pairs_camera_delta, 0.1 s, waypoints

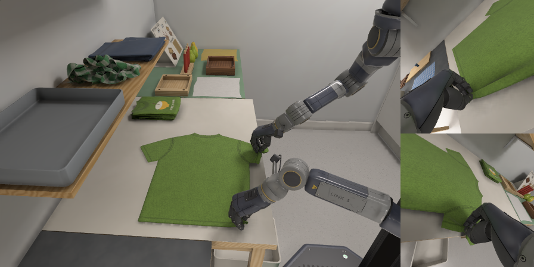R 241 71 1065, 2 82 57, -83 -31 47, 0, tips 11 48 120, 17 58 125, 3 59 125, -12 53 122, -28 55 109. L 132 259 807, 3 82 58, 100 3 -9, 0, tips 17 -44 123, 22 -57 126, 5 -55 124, -12 -51 122, -28 -54 109. Base. Camera 1505, -2 -82 -57

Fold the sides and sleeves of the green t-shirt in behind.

R: position x=+5 y=-1 z=-1 rotation rx=-0.1 ry=-0.6 rz=-0.5 thumb thumb_x=+9 thumb_y=+26 thumb_z=-16 index index_x=+2 index_y=-19 index_z=-8 middle middle_x=+2 middle_y=-12 middle_z=-5 ring ring_x=+0 ring_y=+0 ring_z=+0 little little_x=+1 little_y=+2 little_z=+0 | L: position x=+6 y=-1 z=+0 rotation rx=-0.1 ry=-0.1 rz=+0.4 thumb thumb_x=+3 thumb_y=-33 thumb_z=-19 index index_x=-3 index_y=+23 index_z=-10 middle middle_x=+0 middle_y=+8 middle_z=-4 ring ring_x=+0 ring_y=+0 ring_z=+0 little little_x=+0 little_y=+0 little_z=+0 | base forward=-1 left=+0 turn_left=+0.0
